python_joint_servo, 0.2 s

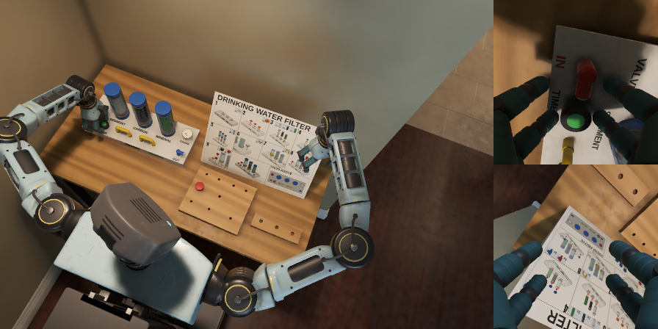R joints 115 53 -104 83 -76 98 80, 522 -312 309, 0 0 -100, -64 77 0, 60, tips 19 -38 131, 19 38 131, -19 38 131, -19 -38 131. L joints 95 67 -120 76 -82 65 17, 480 481 59, 0 0 -100, 98 19 0, 49, tips 18 33 131, 19 -32 131, -19 -25 130, -19 25 130. Torso joints 680. Base. Camera -33 -218 1322, 41 9 -91, 36 -93 8
right.servo_j([2.004, 0.918, -1.807, 1.449, -1.331, 1.709, 1.394])
right.gripper.move(0.060)
right.move_thumb(0.019, -0.038, 0.131)
right.move_index(0.019, 0.038, 0.131)
right.move_middle(-0.019, 0.038, 0.131)
right.move_ring(-0.019, -0.038, 0.131)
left.servo_j([1.653, 1.178, -2.102, 1.322, -1.424, 1.137, 0.295])
left.gripper.move(0.049)
left.move_thumb(0.018, 0.033, 0.131)
left.move_index(0.019, -0.032, 0.131)
left.move_middle(-0.019, -0.025, 0.130)
left.move_ring(-0.019, 0.025, 0.130)
torso.move(0.680)
base.move(0.000, 0.000, 0.000)

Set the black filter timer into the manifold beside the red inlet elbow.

right.servo_j([2.005, 0.919, -1.807, 1.451, -1.331, 1.709, 1.395])
right.move_ring(-0.019, -0.039, 0.131)
left.servo_j([1.682, 1.193, -2.094, 1.341, -1.434, 1.171, 0.302])
left.gripper.move(0.050)
left.move_index(0.019, -0.034, 0.131)
left.move_middle(-0.019, -0.034, 0.131)
left.move_ring(-0.019, 0.033, 0.131)
